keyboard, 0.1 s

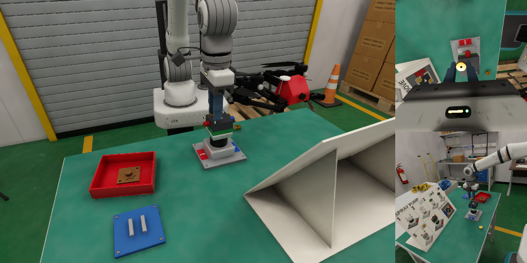R 38 289 521, 0 100 -1, -27 1 96, 24. Camera 445, -1 55 83, 100 3 0

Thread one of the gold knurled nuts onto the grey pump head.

> q11 x9
